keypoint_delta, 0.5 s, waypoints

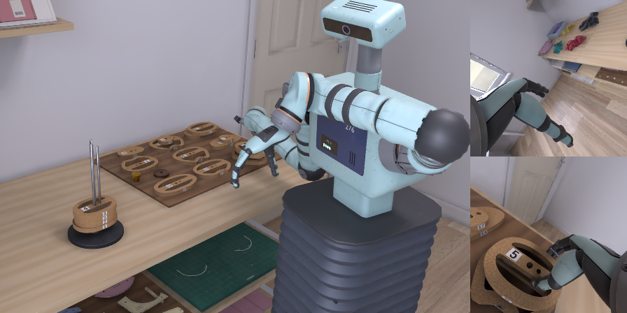R 142 860 1912, -19 96 18, 70 0 72, 48, tips 13 9 105, 17 71 105, 3 69 105. L 74 512 1000, 0 100 0, 86 0 51, 81, tips 13 10 103, 18 -89 104, 3 -90 105. Base. Camera 1668, 3 42 90, 100 -6 0

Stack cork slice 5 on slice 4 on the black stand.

R441442472511501497478501488t501521497i500486498m500492499 L500500499501500501501500501 B500500500
